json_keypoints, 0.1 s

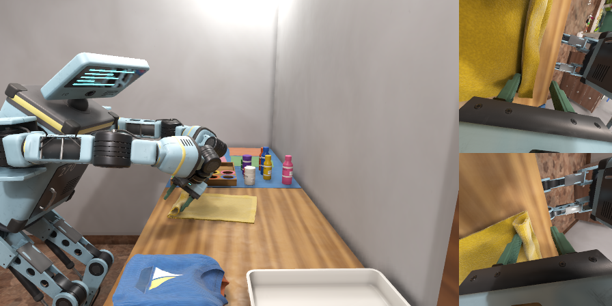R 519 -85 45, -58 14 -80, -81 1 59, 60. L 519 83 41, -59 -11 -80, -81 1 59, 60. Base. Camera 775 -1093 455, -6 97 -22, 100 7 2
{"right": {"points": [589.0, -101.0, 141.4, 551.8, -85.4, 21.5, 487.0, -84.2, 68.5]}, "left": {"points": [589.4, 96.2, 137.5, 486.7, 83.2, 64.8, 551.3, 82.7, 17.7]}, "base": [0.0, 0.0, 0.000]}

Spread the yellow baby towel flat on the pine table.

{"right": {"points": [590.5, -97.7, 150.5, 555.4, -82.3, 30.4, 491.7, -81.1, 74.0]}, "left": {"points": [591.2, 93.5, 146.6, 491.9, 80.3, 70.2, 555.2, 79.7, 26.6]}}
